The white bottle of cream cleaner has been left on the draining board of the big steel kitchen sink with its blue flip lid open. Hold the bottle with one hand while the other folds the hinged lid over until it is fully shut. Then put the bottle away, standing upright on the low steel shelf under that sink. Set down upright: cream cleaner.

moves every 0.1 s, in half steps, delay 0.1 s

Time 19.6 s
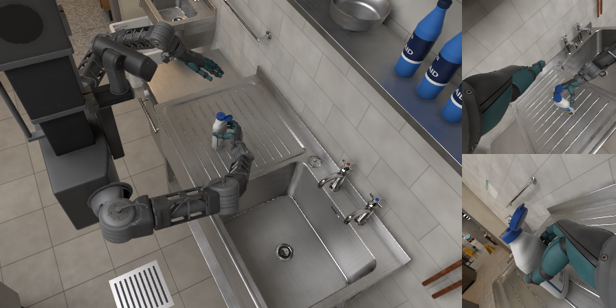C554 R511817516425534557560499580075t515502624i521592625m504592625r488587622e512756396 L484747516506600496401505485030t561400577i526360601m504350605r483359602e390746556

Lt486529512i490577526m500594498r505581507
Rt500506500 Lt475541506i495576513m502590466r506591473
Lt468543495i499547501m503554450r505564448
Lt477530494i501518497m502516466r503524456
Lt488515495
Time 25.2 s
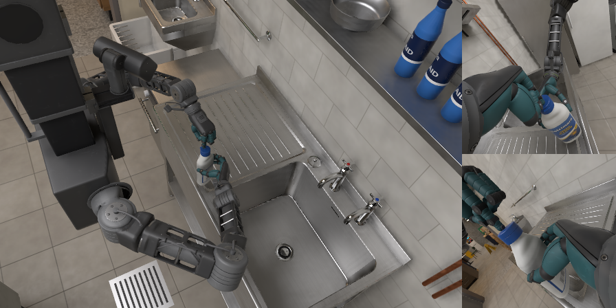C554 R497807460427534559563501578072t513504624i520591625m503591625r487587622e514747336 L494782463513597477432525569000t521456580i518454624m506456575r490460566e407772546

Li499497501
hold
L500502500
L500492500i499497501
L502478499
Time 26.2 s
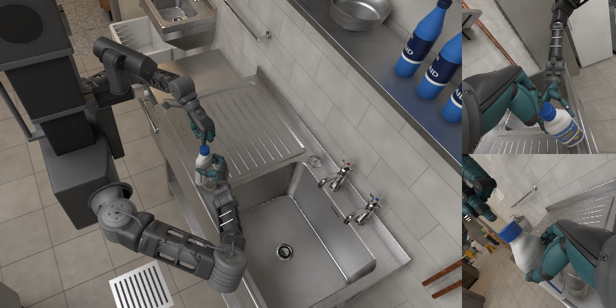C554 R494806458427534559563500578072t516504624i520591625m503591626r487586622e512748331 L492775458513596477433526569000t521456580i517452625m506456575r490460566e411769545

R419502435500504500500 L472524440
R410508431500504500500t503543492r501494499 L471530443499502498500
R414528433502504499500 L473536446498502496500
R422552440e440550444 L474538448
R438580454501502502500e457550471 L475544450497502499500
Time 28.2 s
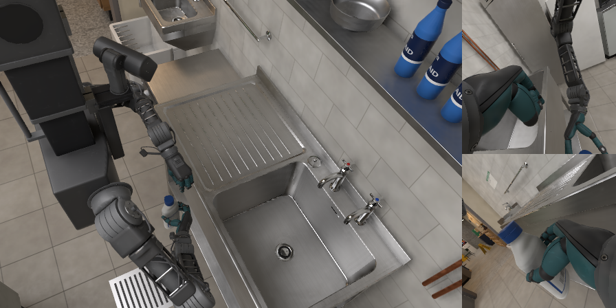C554 R461861433431534564568499574072t515504624i520591625m503591626r487586621e493785322 L475800425515595473436531570000t521456580i517452625m506456575r490460566e413788533

R500502500 L500504500
R502508499e500508500 L500510500e498510501
R500516500e502518499 L500518500e498520501
R500524500e501526497 L500526500e499530503
R500530500e501534497 L500532500e499536503
R502538499e501540497 L500540500e498542501
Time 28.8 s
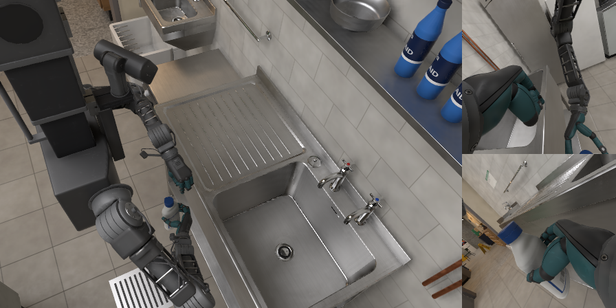C554 R461865433431534564568499574072t514504624i520591625m503591626r487586621e493790323 L475804425515595472436531570000t521456580i517452625m506456575r490460566e413793533

R502546499e501544502 L500548500e496544502
R502552499e500548504 L500554500e494546501
R501550502e500546504 L501552502e494546501
R501542502e500544500 L500546500e496544502
R501538502e502540499 L500542500e498542501
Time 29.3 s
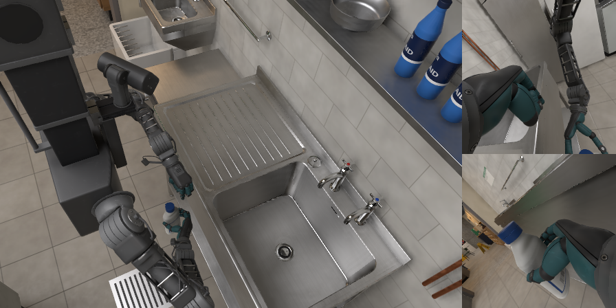C554 R461878433431534564568500574072t514504624i520591625m503591626r487586621e492801323 L475816425515595473436531570000t521456580i517452625m506456575r490460566e412805533

R502540499e501540497 L502542499e498542501
R500538500e502540499 L500540500e498542501
R500536500e501540497 L500538500e501540502
R500538500e501540497 L500542500e499542503
R502540499e501542497 L502542499e500542500
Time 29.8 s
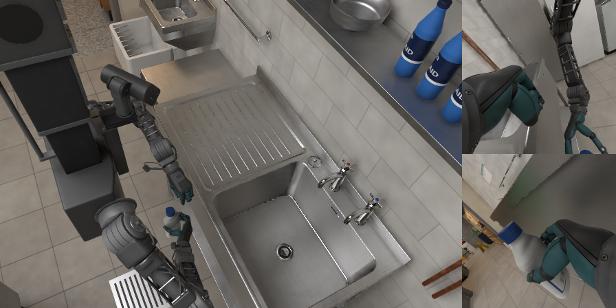C554 R461888433431534564568499574072t514504624i520591625m503591626r487586621e492812323 L475827425515595472436531570000t521456580i517452625m506456575r490460566e412815533

R502540499e502542499 L500542500e498544501
R500538500e501542497 L500540500e500542500
R501538502e501540497 L500542500e498542501
R500538500e500540500 L502542499e498542501
R502540499e502540499 L500542500e498540501
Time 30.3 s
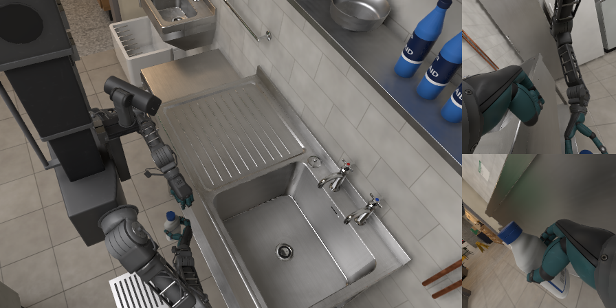C554 R461897433431534564568499574072t514504624i520591625m503591626r487586621e492820323 L475836425515595473436531570000t521456580i517452625m506456575r490460566e412824533

R502540499e502540499 L500542500e499542503
R503540501t505543492i501475498r500493500e502542499 L500542500e499542503
R501538502e501542497 L501542502e500544500
R500542500e499544498 L500544500e498546501
R500542500e499544498 L500544500e498544501
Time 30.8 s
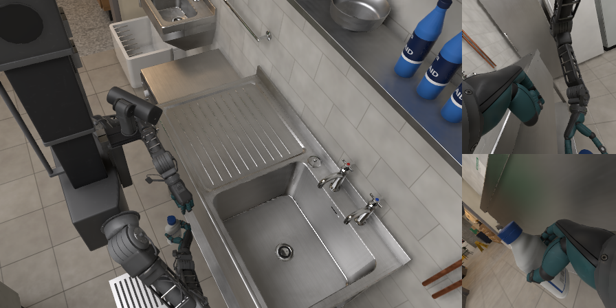C554 R461909434431534564568499574072t514504624i521591625m504591626r487586621e492833323 L475848425515595473436531570000t521456580i517452625m506456575r490460566e412837533

R502542499e500542500 L502542499e498542501
R502534499e502538499 L502538499e501540502
R502538499e502540499 L502540499e498542501
R500538500e502540499 L500542500e498542501
R500540500e502542499 L500540500e499542503
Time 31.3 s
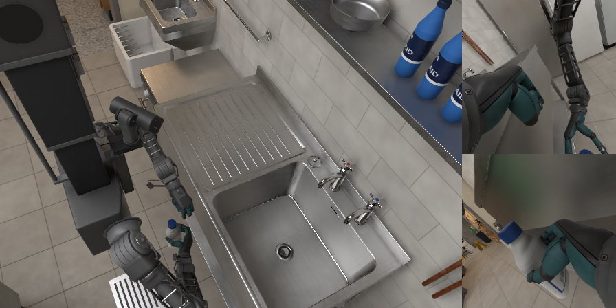C554 R461918433431534564568499574072t514504624i521591625m504591626r487586621e492841323 L475858425515595472436531570000t521456580i517452625m506456575r490460566e412845533

R500538500e501542497 L500542500e499542503
R503540501e501542497 L500542500e498542501
R502540499e500542500 L501542502e498542501
R500538500e502540499 L500540500e498542501
R500540500e502540499 L500542500e498542501
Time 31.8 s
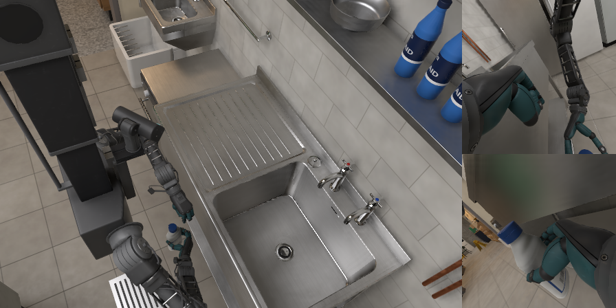C554 R461930433431534564568499574072t514504624i521591625m504591626r487586621e492854323 L475869425515595473436531570000t521456580i517452625m506456575r490460566e412858533

R503540501e500542500 L500542500e498542501
R502538499t506543492i500475498m500487498e501540497 L503542501e499542503
R500538500e501542497 L502542499e501542502
R500540500e501542497 L502542499e500544500
R502538499e501542497 L500540500e500542500
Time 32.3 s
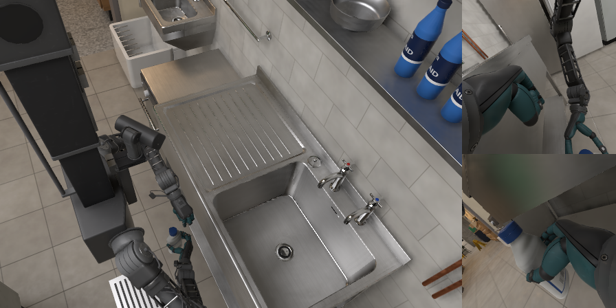C554 R461941433431534564568499574072t516504624i520591625m503590625r487586621e492865323 L475880425515595472436531570000t521456580i517452625m506456575r490460566e412868533

R503530501e502536495 L500534500e503540501
R503522501e502530495 L500526500e504532503
R503516501e500520496 L500516500e503522501
R502508499e500512500 L501508502e501510502
hold
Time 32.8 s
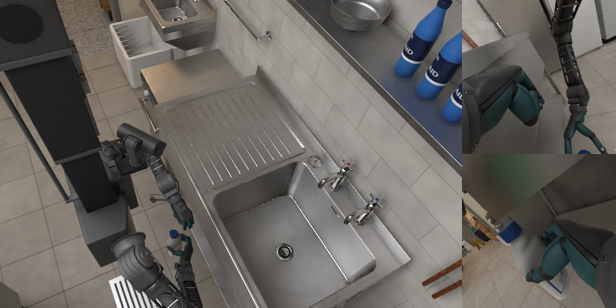C554 R461948433431534564568499574072t516504624i520591625m503590625r487586621e492872322 L475887425515595472436531570000t521456580i517452625m506456575r490460566e413875533

hold
Rt503543492r501494500
hold
hold
R517508502501506502500
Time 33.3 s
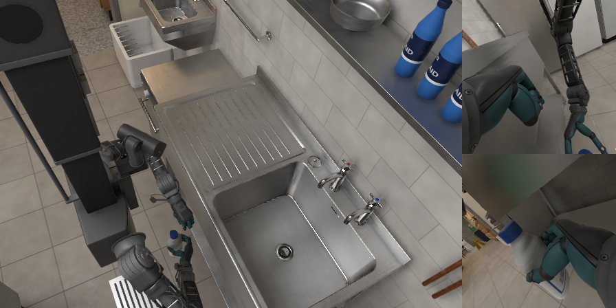C554 R461948433431534564568499574072t515504624i520591625m503591625r487586622e493872322 L475887425515595473436531570000t521456580i517452625m506456575r490460566e413875533

R537520505501514502500
R563536511500524500500
R579546516500530500500 L502500499
R589556518500536500500
R594560517500538500500
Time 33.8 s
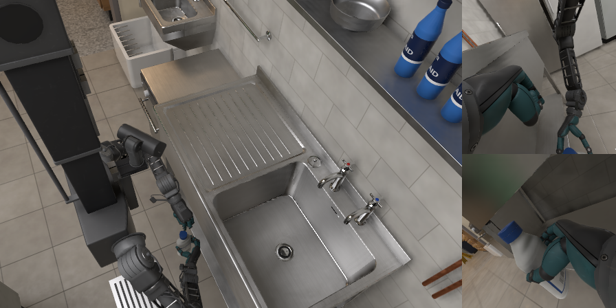C554 R477957437445533576581500559072t515504624i520591625m503591625r487586622e489878325 L475887425515595473436531570000t521456580i517452625m506456575r490460566e413875533

R595562519498540501500
R593562520500542500500
R591564521499544498500
R588564520499542498500
R585562522500542500500
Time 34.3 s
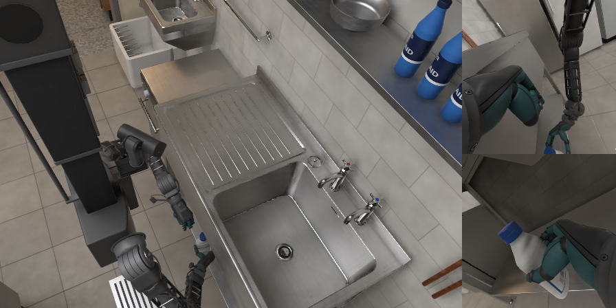C554 R501974442475534591596500527072t515504624i520591625m503591625r487586622e481891336 L475887425515595473436531570000t521456580i517452625m506456575r490460566e413875533

R582560521500540500500
R573554522498532501500
R562548518497520499500
R549536514499510498500
R537526509
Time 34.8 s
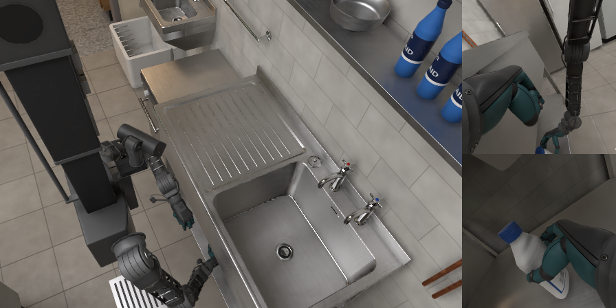C554 R517986446495534594600500505072t514504624i520591625m503591625r487586622e476899351 L475887425515595473436530570000t521456580i517452625m506456575r490460566e413875533

R521514505500502500500
hold
hold
hold
hold
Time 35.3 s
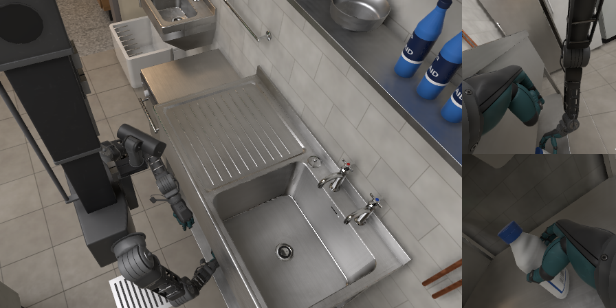C554 R520989447496534594600500504072t514504624i520591625m503591625r487586622e476900360 L475887425515595473436531570000t521456580i517452625m506456575r490460566e413875533

hold
hold
R504496503
hold
hold
hold
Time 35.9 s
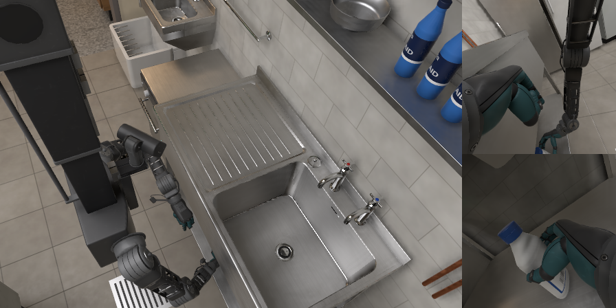C554 R521989448496534594600500504072t514504624i520591625m503591625r487586622e476900360 L475887425515595473436531570000t521456580i517452625m506456575r490460566e413875533

R502498499
hold
R502500499
R502504499
R503508501
R501510502
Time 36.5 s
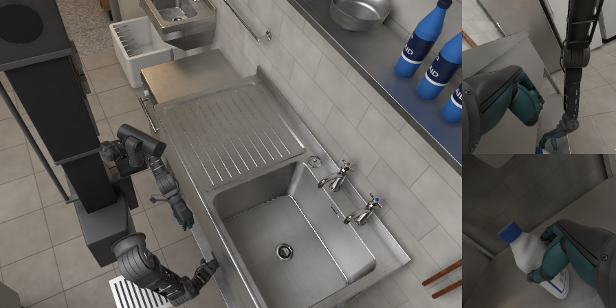C554 R521990447496534594600500504072t514504624i520591625m503591625r487586622e475900362 L475887425515595473436531570000t521456580i517452625m506456575r490460566e413875533

R501510502
R500498500500500500500
hold
hold
hold
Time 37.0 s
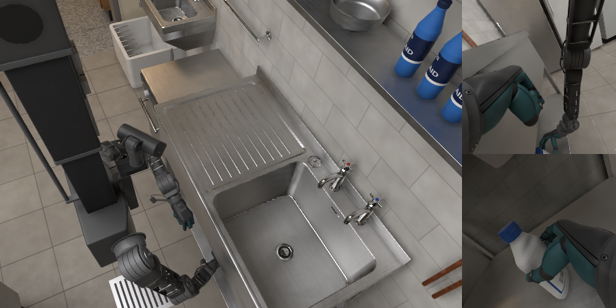C554 R521990448496534594600499504072t515504624i521591625m503590625r487586622e475900362 L475887425515595473436531570000t521456580i517452625m506456575r490460566e413875533

hold
hold
R502500499t502537495i500478499m501489499r500495500
R502504499498500501500t501516500i500491501m501495500r500498500
R500504500t500499500i500501500m500501500r500501500
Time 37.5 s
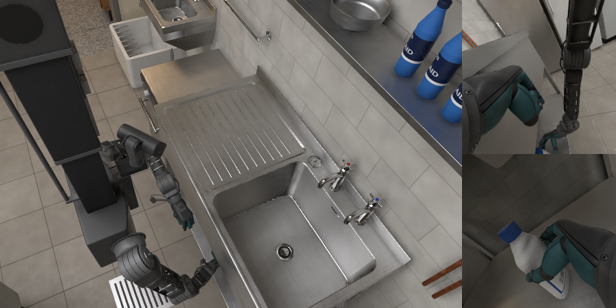C554 R521990447496534594600499504072t515503624i521591625m504590625r487586622e475900362 L475887425515595473436531570000t521456580i517452625m506456575r490460566e413875533

Rt500498500i500503500m499503500r500503500
Rt500496500i500505500m499505500r500505500
Rt500486499i500510500m500514500r500513500
Rt500483497i500509500m501514500r500516500
Rt500489498i500508499m501510500
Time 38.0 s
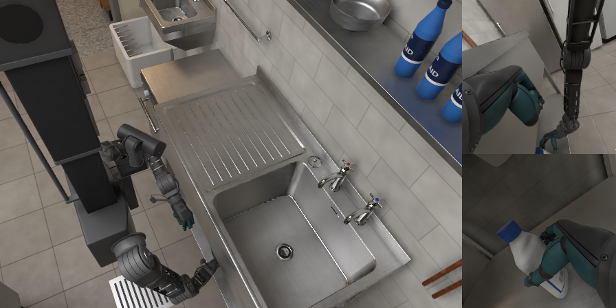C554 R521991448496535594600500504096t515489623i521601625m503603626r487598622e475900363 L475887425515595473436531570000t521456580i517452625m506456575r490460566e413875533

Rt500498500i500504499r500508500
Ri500503499r500504500
Rt500502501
R501500497
R502498483
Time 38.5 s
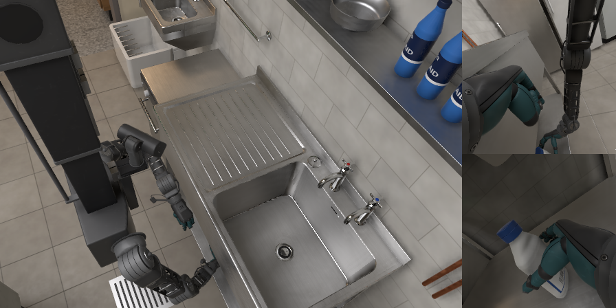C554 R521991448496535594600500504096t515487623i521606624m504607626r487607622e475900363 L475887425515595473436531570000t521456580i517452625m506456575r490460566e413875533

R501496465
R502494442
R503492426
R501490418
R494488417
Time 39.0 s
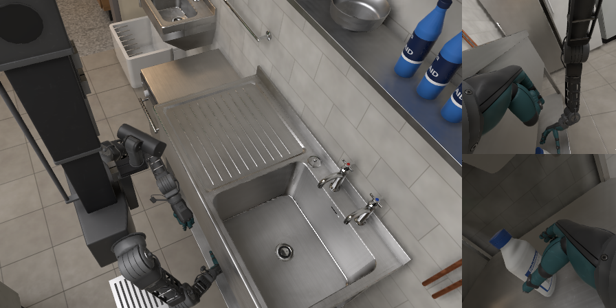C554 R521989435496535594600500504096t515488623i521606624m504607626r487607622e477899353 L475887425515595473436531570000t521456580i517452625m506456575r490460566e413875533

R478484418
R461484419
R438484427
R423482437
R417482447
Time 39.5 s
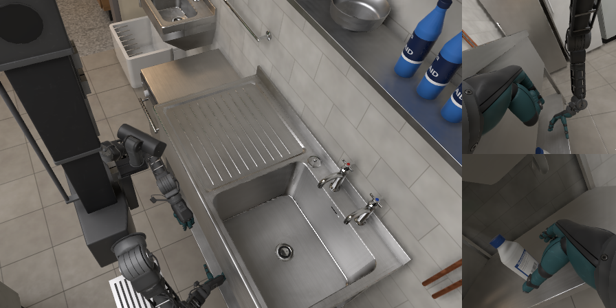C554 R510985414496535594600500504096t515488623i521606624m504607626r487607622e475892330 L475887425515595472436531570000t521456580i517452625m506456575r490460566e413875533

R420482453
R431486460
R442488465
R457490476
R470494482
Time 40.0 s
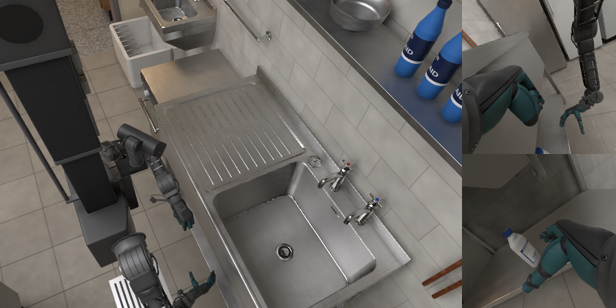C554 R493982404496535594600500504096t515488623i521606624m504607626r487607622e469888319 L475887425515595472436531570000t521456580i517452625m506456575r490460566e413875533

R485496492
hold
R500500500
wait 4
R497500499
hold
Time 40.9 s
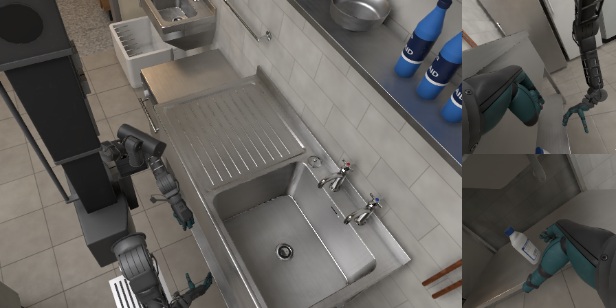C554 R491981403496534594600500504096t515488623i521606624m504607626r487607622e469888318 L475887425515595473436531570000t521456580i517452625m506456575r490460566e413875533

hold
hold
hold
hold
hold
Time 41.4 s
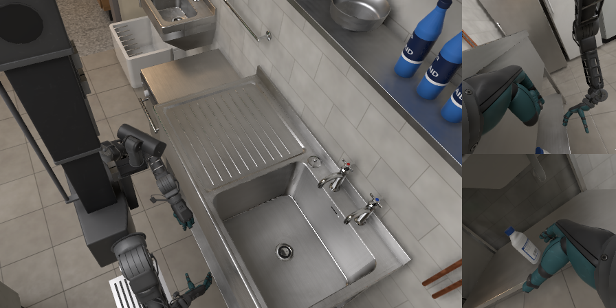C554 R491981403496534594600500504096t515488623i521606624m504607626r487607622e469888318 L475887425515595473436531570000t521456580i517452625m506456575r490460566e413875533

hold
hold
hold
hold
hold
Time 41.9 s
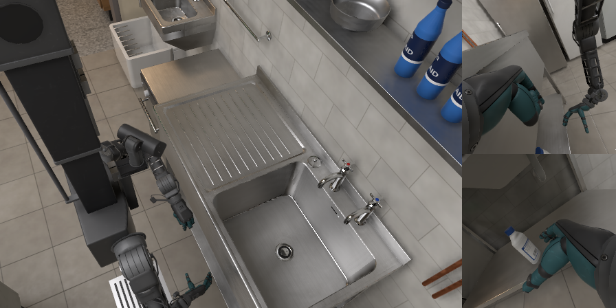C554 R491981403496534594600500504096t515488623i521606624m504607626r487607622e469888318 L475887425515595473436531570000t521456580i517452625m506456575r490460566e413875533

done
